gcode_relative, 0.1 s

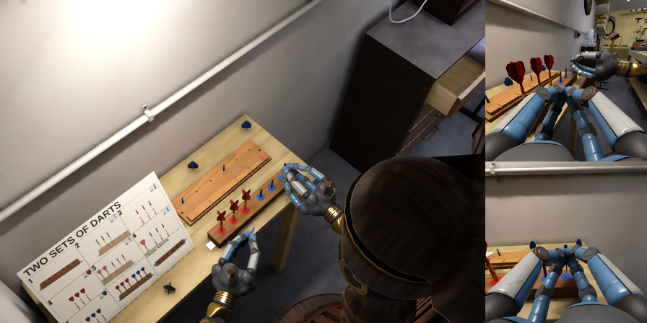R 503 -135 107, 100 -5 3, -1 -68 -73, 0, tips 0 -10 179, 11 0 179, 0 10 179, -10 0 179. L 427 112 94, 42 -91 0, -64 -30 71, 0, tips 0 8 179, 10 -1 179, 0 -11 179, -9 0 178. Base. Camera 46 575 1431, 37 -40 -84, -70 -71 3

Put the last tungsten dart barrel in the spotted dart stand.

T1 G91 G1 X0.2 Y0.9 Z-1.7 A0.3 B-1.0 C0.0 S0.0
